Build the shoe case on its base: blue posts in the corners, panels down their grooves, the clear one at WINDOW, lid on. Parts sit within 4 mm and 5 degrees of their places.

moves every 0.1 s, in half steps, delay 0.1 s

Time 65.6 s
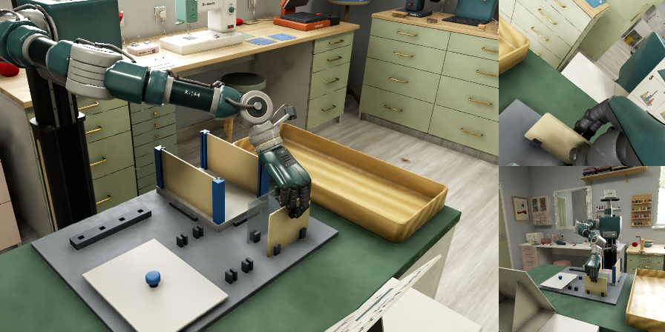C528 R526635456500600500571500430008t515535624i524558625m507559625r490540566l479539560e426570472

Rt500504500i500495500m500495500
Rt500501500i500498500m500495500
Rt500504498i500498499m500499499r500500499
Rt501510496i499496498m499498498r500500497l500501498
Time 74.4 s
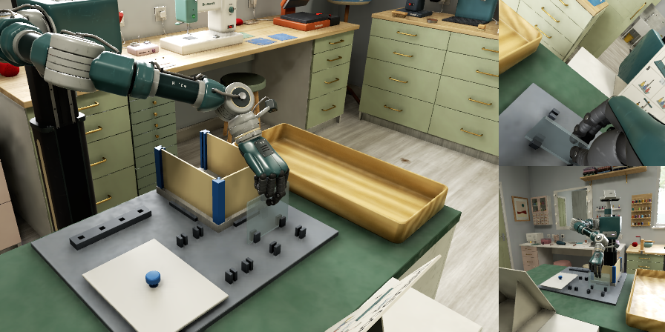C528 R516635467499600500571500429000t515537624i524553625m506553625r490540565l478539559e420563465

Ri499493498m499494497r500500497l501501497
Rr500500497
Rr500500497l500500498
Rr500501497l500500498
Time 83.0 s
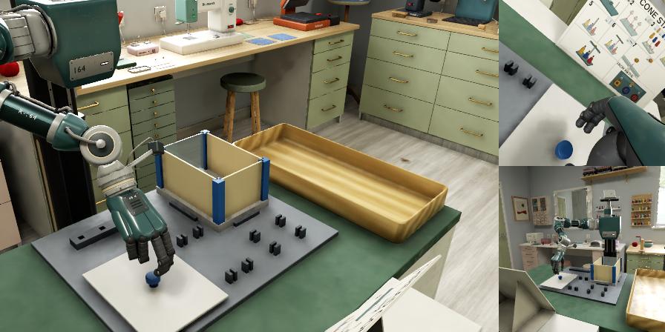C528 R459640418500600500571500430050t515514624i524579625m506579625r490540566l478539560e365559442

hold
hold
hold
R501516504t500505500i500495500m500495500e503498501
R499532506e510502500
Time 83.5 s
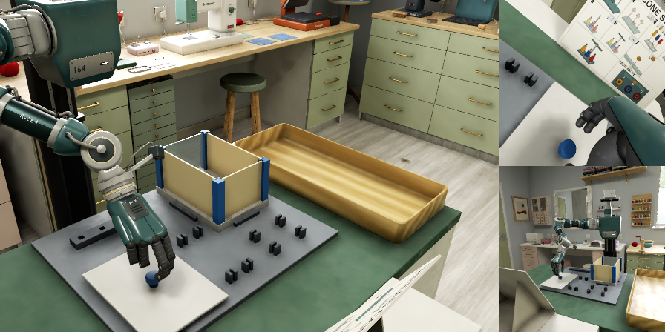C528 R459642418500600500571500430050t515514624i524579625m506579625r490540566l478539560e365560442

R499540506t500505500i500495500m500495500e512514499
R499536503498500501500t500504500i500495500m500495500e504520499
R499522503t500504500i500495500m500495500e502518499
Rt500504500i500495500m500495500
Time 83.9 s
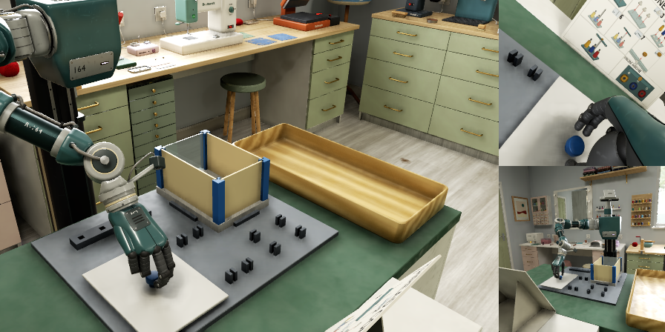C528 R459648419500600500571500430038t515519624i524573625m506573625r490540566l478539560e367563441

Rt499504500i500495500m500495500
Rt499504500i500495500m500495500
Rt500504500i500495500m500495500
Rt500504500i500495500m500495500
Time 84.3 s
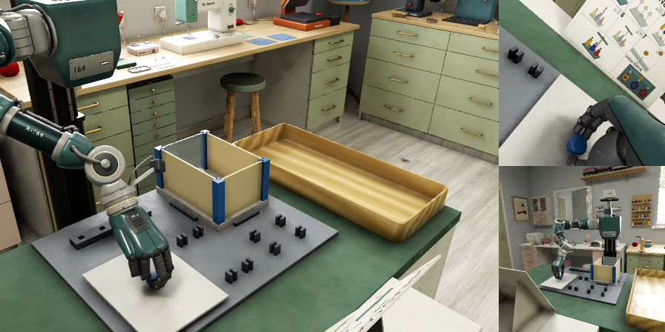C528 R459649419500600500571500430027t515524624i524566625m506566625r490540566l478539560e367564441

R501500504t500505500i500494500m500495500
Rt500502499i499498499m500499499
Rt501509498i499497499m500497498r500501498l501500499
Rt501515496i499494498m500494497r500500497l501500497
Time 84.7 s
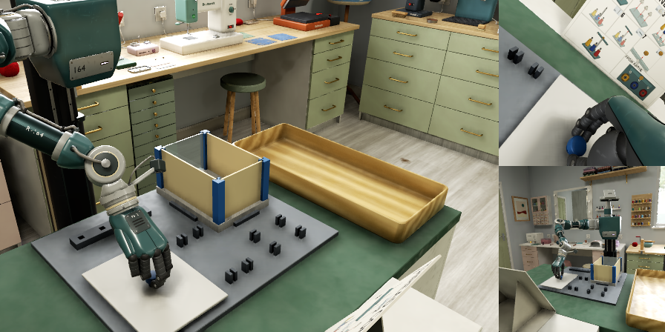C528 R459649419500600500571500430022t515526624i524563626m506563626r490540566l478539560e367564441

Rt502516496i499493498m500493497r500500497
Rt502516495i499491497m499492497r500500497l501500497
Rr500500497
R499490503t501516496r500500497l501500498
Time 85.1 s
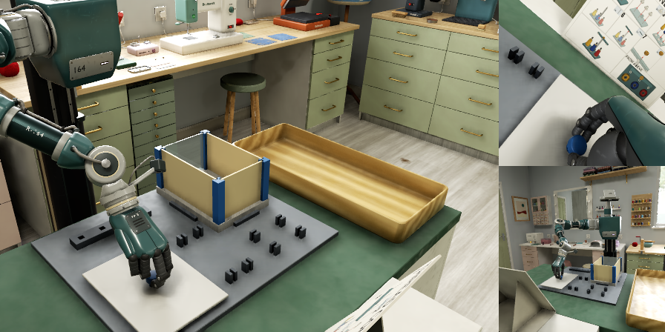C528 R459649419500600500571500430020t515528624i524562625m506563625r490540562l479539556e367564441

R499470503r500500497l500500498
R502438506
R503408512r500501497l500500498
R506388527e479448505
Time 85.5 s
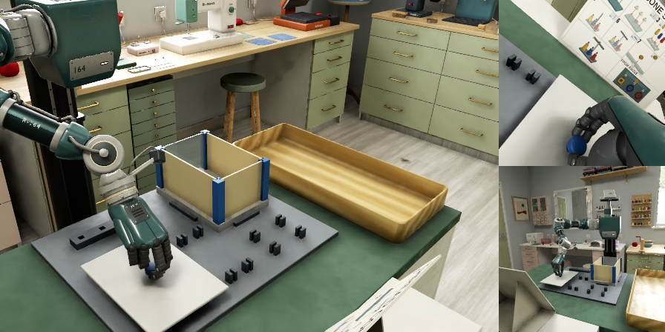C528 R460642419500600500571500430019t515528624i524562625m506562625r490540559l479539554e366562441

R511382545e486442507
R519392567r499501499l500501499e497442509
R525408587e511452509
R529430604e524458510
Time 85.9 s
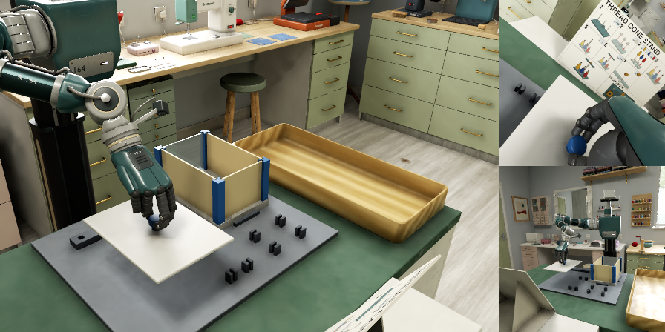C528 R462620428500600499571500430019t515528624i524562625m506562625r490541557l479540552e363552443

R532450616502500499500r500501499l500501499e537464511
R532470623e549470512
R533484627e562470516
R533494627e571474520
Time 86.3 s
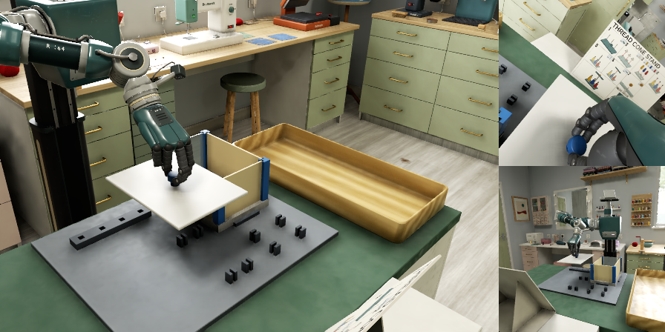C528 R468611451500600500571500430019t515528624i524562625m506562625r490542556l478541551e370545445

R536498628e580476526
R535500626e583480531
R533500627e588480537
R532500626e586482541
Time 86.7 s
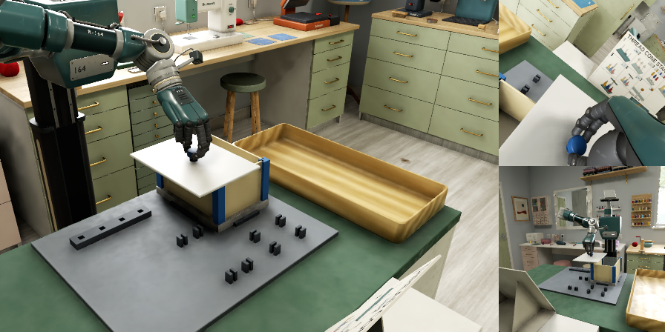C528 R474610476500600500571500429019t515528624i524562625m506562625r490542556l478541551e386540450

R531504621e587486547
R527510600e572494543
R517514568502498499500e551502533
R507514536e522502514
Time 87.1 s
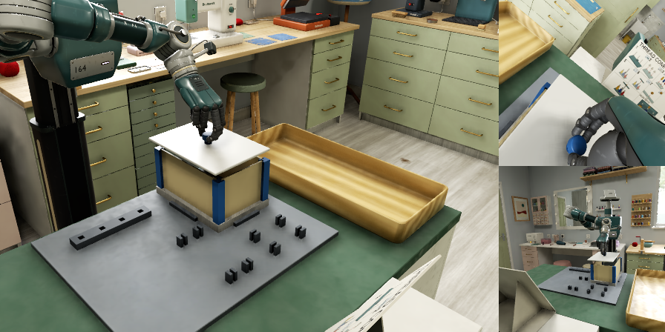C528 R480612498500600500571500430019t515528624i524562625m506562625r490542556l478541551e404538459

R502508513
R501502504500500500500
hold
hold
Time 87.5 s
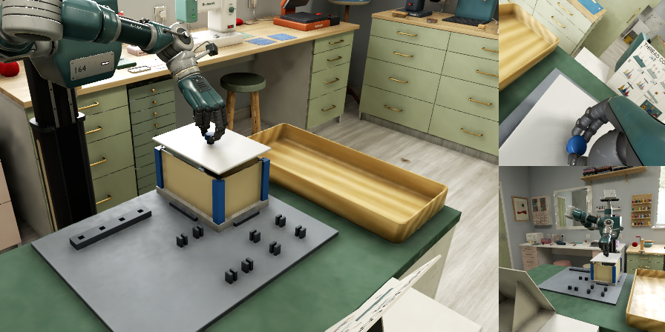C528 R480613500500600500571500430019t515528624i524562625m506562625r490542556l478541551e407539461

R499502503
R499506503498502501500
R499512503
R501512502497502502500
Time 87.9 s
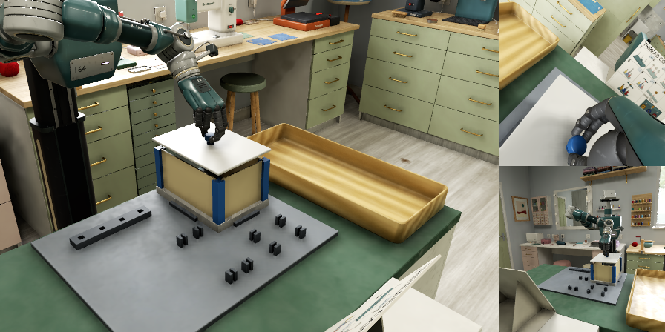C528 R480614500500600500571500429019t515528624i524562625m506562625r490542556l478541551e407539461

R501512502
R501512502
R499512503
R499512503
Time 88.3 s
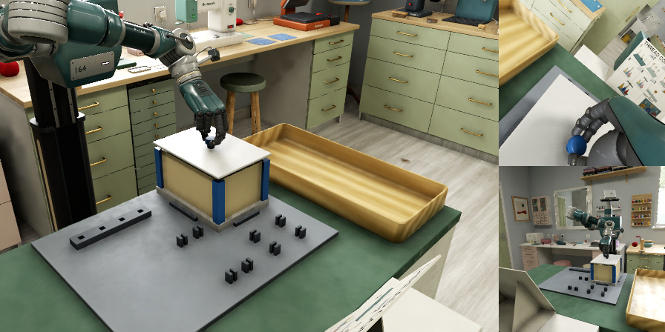C528 R481616500499600499571500429019t515528624i524562625m506562625r490542556l478541551e409540462

R501512504
R501514504
R499510503
hold
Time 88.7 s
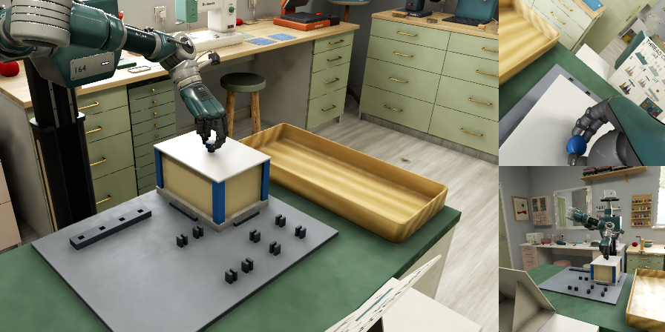C528 R481619500499600499571500429019t515528624i524562625m506562625r490542556l478541551e410542462

hold
R499504503t501509498i499495499m500496499r500501500
R499502503t500501500i500499500m500499500r500500499
Rt500499500i500501500m500501500r500499500
Rt500499500i500502500m500502500r500499500
Rt500498500i500502500m500502500
R499498503t500498500i500503500m500503500r500501500
R499480503t500493500i500508500m500508500r500500503l500499502
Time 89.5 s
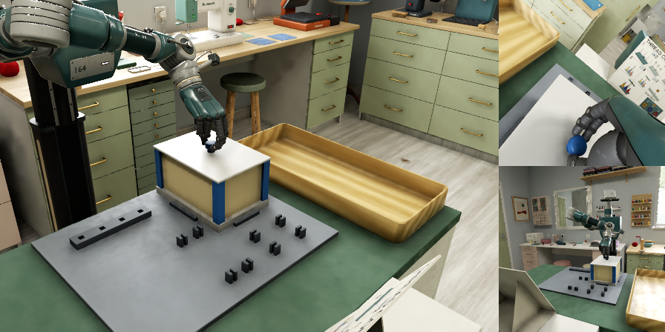C528 R481619500499600499571500429024t515525625i525564626m506564625r490541556l478541551e410542462

R498456504t500489500i499513500m500513500r500499503l501498505
R484428508t500485500i499517500m500516500r500499507e472450502
R467412515t500490500m501512500r500499505e461438502
R438412523r500499503l500500502
